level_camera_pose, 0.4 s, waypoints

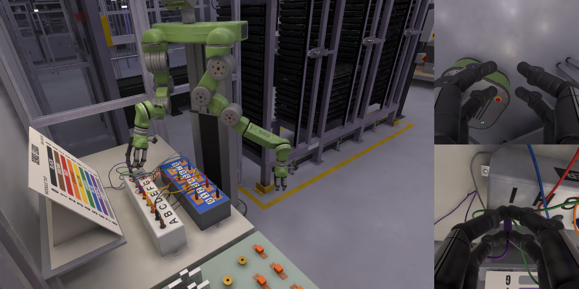R -410 623 959, -30 90 -31, 70 0 -71, 0, tips 19 -4 147, 18 7 148, -18 10 147, -18 -7 147. L 295 917 1127, 1 100 0, -5 0 -100, 24, tips 18 20 146, 18 -20 147, -18 -20 147, -18 20 147. Base. Camera 1586, -3 49 87, 100 6 0
R397656490470590469570500429000t500500500i500500500m500500500r500500500 L574729532501600500495500400024t500500500i500500500m500500500r500500500 B500500500

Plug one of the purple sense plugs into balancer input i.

R397659490470591470570500429000t500517490i500475485m500474487r500523487 L574729532501600500495500400023
